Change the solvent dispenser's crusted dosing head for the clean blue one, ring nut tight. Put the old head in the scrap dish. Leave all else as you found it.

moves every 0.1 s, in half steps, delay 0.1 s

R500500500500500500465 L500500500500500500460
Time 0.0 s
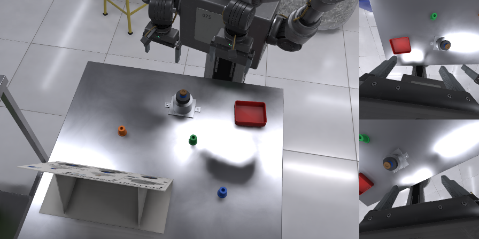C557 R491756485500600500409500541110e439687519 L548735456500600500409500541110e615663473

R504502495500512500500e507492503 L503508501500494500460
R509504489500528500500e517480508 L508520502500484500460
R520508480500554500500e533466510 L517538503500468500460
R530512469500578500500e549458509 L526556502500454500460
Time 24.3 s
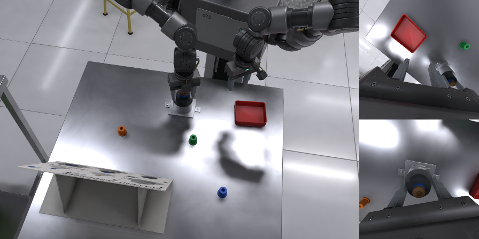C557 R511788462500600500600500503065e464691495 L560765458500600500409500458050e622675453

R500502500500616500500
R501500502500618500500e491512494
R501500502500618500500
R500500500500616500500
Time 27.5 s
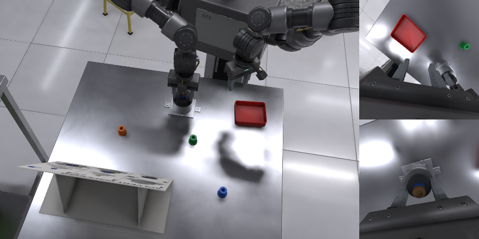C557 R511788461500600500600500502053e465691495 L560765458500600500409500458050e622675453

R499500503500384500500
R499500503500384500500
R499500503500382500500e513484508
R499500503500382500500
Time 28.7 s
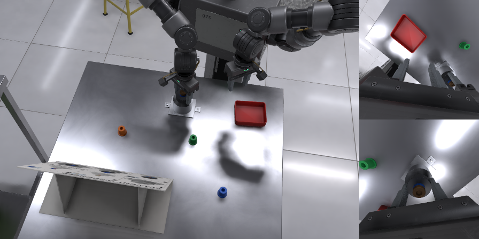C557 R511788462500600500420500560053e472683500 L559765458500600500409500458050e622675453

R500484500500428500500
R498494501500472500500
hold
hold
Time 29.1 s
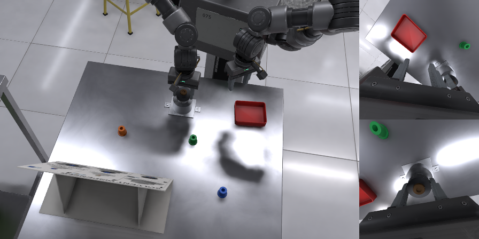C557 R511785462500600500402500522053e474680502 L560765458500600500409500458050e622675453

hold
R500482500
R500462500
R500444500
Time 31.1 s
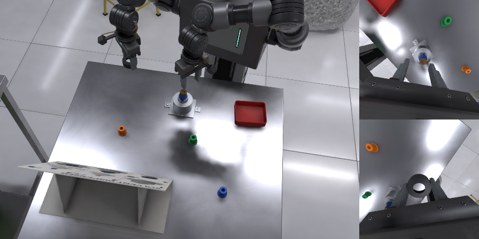C557 R461765484500600500450500587053e432683540 L516766461500600500419500442050e579678459

L486536500
L497522499
hold
hold
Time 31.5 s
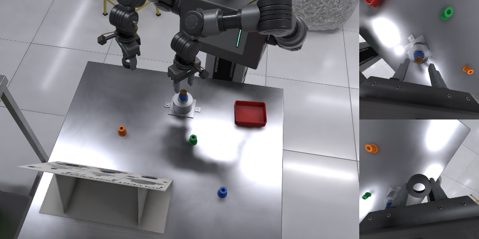C557 R461765484500600500450500587053e432683540 L511773461500600500419500441050e573682457

hold
L500512500
L500528500
L500540500
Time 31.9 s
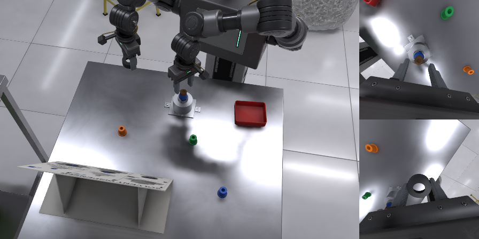C557 R461765484500600500450500587053e432683540 L511774461500600500419500441050e573682457

L500542500
L500540500
L501534502
L501520502
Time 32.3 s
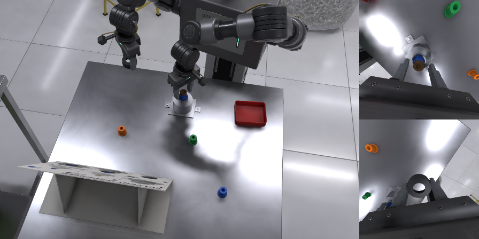C557 R461765484500600500450500587053e432683540 L511784461500600500419500441050e570688453

hold
hold
L500500500500500500464
hold
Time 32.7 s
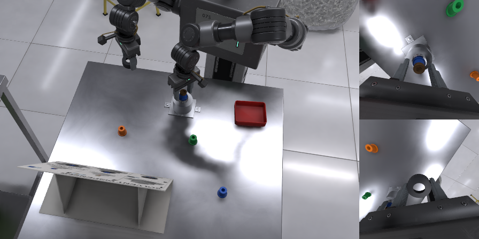C557 R461765484500600500450500587053e432683540 L511784462500600500419500441050e570688453

hold
hold
hold
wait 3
L500484500
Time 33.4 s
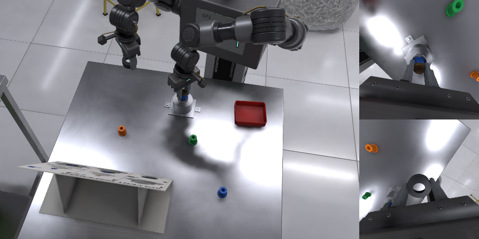C557 R461765484500600500450500587053e432683540 L511785462500600500419500441025e570688453

L500468500
L501450502
L501442502
L501442502
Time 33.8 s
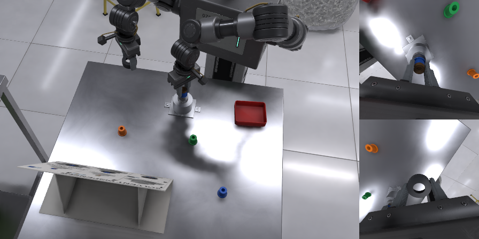C557 R461765484500600500450500587053e432683540 L511779462500600500419500441025e572685455

L500454500
L500472500
hold
hold
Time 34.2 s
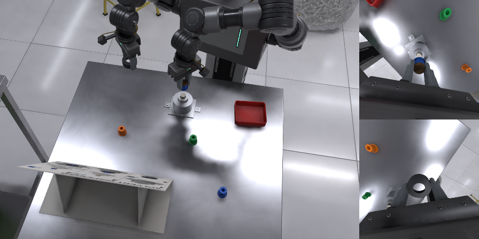C557 R461765484500600500450500587053e432683540 L511769462500600500419500441025e574681458

hold
L519502497502496499500
L542504494502490499500
L572508489503484498500e557492474
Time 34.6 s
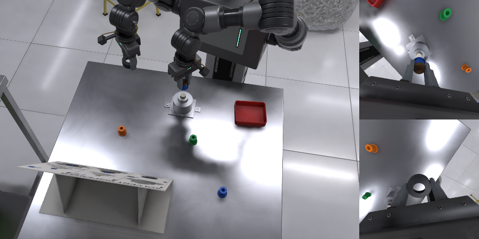C557 R461765484500600500450500587053e432683540 L513770461500600500420500440025e578681456

L592510487505480497500e575494468
L607510485505476497500
L613510483506474494500
L616512483506472494500
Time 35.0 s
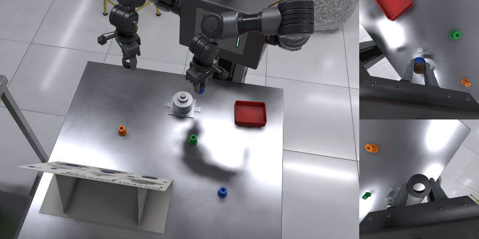C557 R461765484500600500450500587053e432683540 L529771459501600503428503430025e590680451

L616512483506472494500
L616512483504474492500e601508482
L616514483504474492500e598508488
L608520486504476492500e593514489
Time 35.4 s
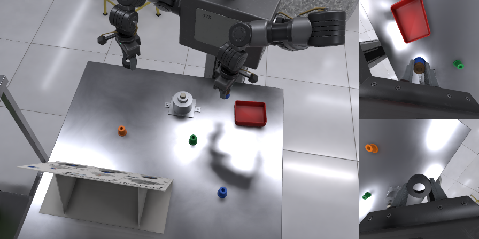C557 R461765484500600500450500587053e432683540 L555774454505600507445509417025e616682444

L598528486504480495500e585522487
L582542487502488496500
L560554489
L534556494
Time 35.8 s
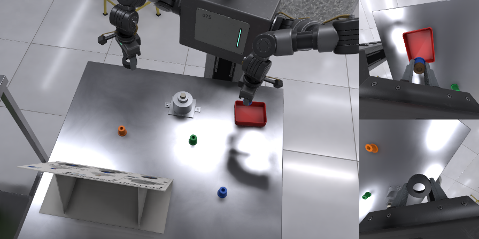C557 R461765484500600500450500587053e432683540 L573780452506599510455512411025e628686441

L513548498
L502528499
hold
hold
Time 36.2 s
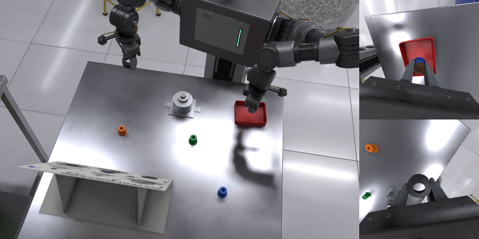C557 R461765484500600500450500587053e432683540 L577790451507599510455512411025e629692436

hold
L500516500
L498534501
L498548501e478524478
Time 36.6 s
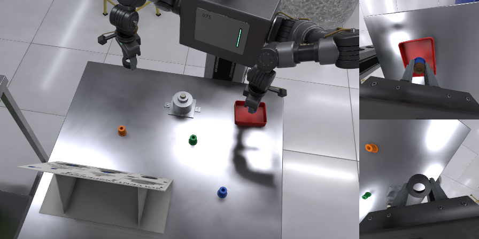C557 R461765484500600500450500587053e432683540 L577790451507599510455512411025e629693436

L500546500
L501536502
L501524502500500500517
L500512500
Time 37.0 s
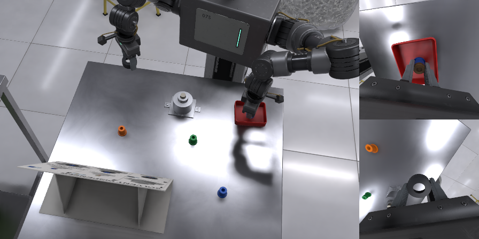C557 R461765484500600500450500587053e432683540 L577799451507599510455512411025e625698431

L500504500
hold
hold
hold
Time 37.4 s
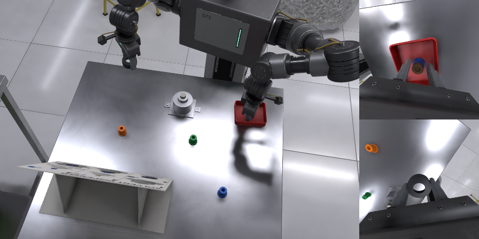C557 R461765484500600500450500587053e432683540 L577801451507599510455512411042e624699430

L500482500498500501500
L499460498
L499432498498500501500
L496416491497500502513e531448547
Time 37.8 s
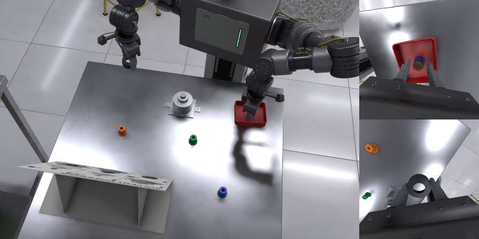C557 R461765484500600500450500587053e432683540 L577794451506599510455511411042e628695434

L485422462
L474442431497500502500
L464472409497500502500
L460490395e461504488
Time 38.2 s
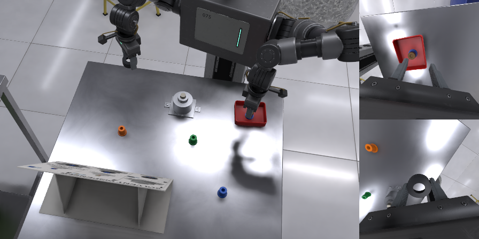C557 R461765484500600500450500587053e432683540 L573782442504600507455508411055e630689439

L458502393496500501500e450508485
L457502392494500502500e447514482
L458502393494500502500e448528472
L460502392495500503500e444530472
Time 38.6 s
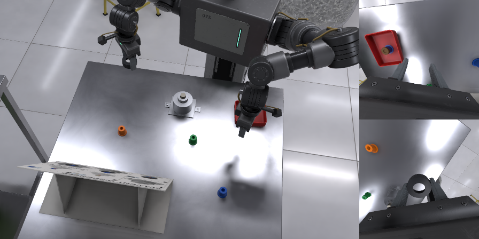C557 R461765484500600500450500587053e432683540 L564781420503600505455506411055e621691436

L460506392495500503500
L459506390
L458504393494500502500
L457502394494500502500
